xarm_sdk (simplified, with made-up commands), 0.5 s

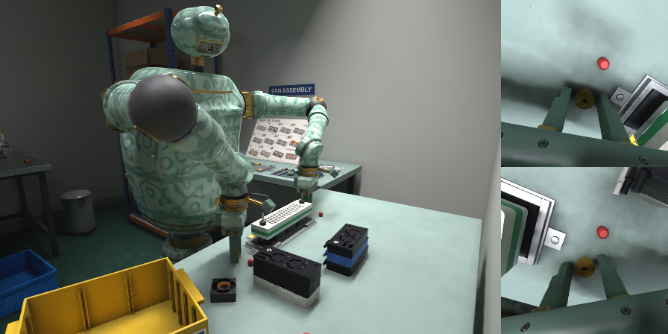R 307 -149 814, 0 -1 -100, 44 -90 1, 37. L 359 218 816, 0 -2 -100, 11 -99 2, 37. Base. Camera 671 -682 1179, -50 84 -22, 86 51 -1
right.set_servo_cartesian([306.7, -148.9, 813.7, 179.7, 0.0, 26.3])
right.set_gripper_position(284)
left.set_servo_cartesian([359.1, 217.6, 815.5, 179.1, 0.0, 6.6])
left.set_gripper_position(283)
base.move(0.0, 0.0, 0.0)

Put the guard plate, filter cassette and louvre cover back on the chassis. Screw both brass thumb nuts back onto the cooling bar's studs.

right.set_servo_cartesian([307.0, -148.9, 814.3, 179.7, 0.0, 26.4])
right.set_gripper_position(53)
left.set_servo_cartesian([359.4, 217.7, 816.2, 179.0, 0.0, 6.6])
left.set_gripper_position(90)
base.move(0.2, -0.2, 0.0)
